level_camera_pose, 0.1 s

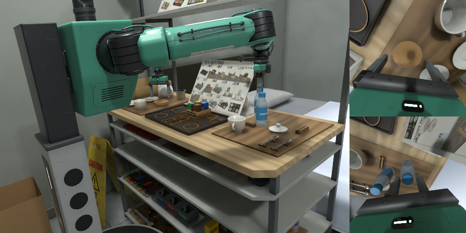R 381 276 1180, 0 100 0, 41 0 91, 43. L -121 357 1577, 0 100 0, -91 0 41, 110. Base. Camera 427, -3 30 95, 100 8 0
R595569545500600500541500591043 L470589644500600500409500541110 B500500500

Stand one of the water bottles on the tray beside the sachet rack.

R595569545500600500541500591014
